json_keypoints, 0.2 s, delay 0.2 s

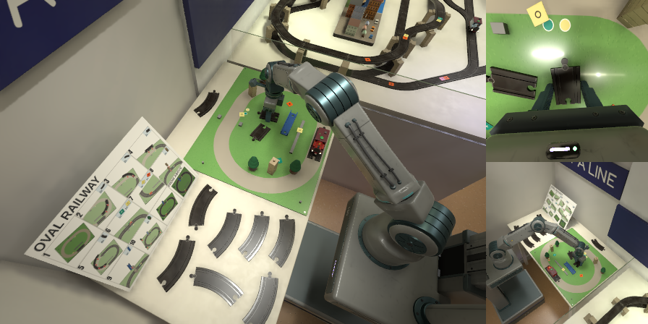R 574 -363 820, 0 -1 -100, 12 -99 1, 53. Base. Camera 398 340 1617, 20 -47 -86, -91 -42 2
{"arm": {"points": [574.0, -361.4, 939.5, 569.7, -326.1, 819.2, 578.7, -399.0, 819.9]}, "base": [0.0, 0.0, 0.000]}

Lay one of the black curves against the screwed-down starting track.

{"arm": {"points": [573.2, -359.5, 953.2, 568.2, -316.1, 832.8, 578.4, -405.3, 833.7]}}
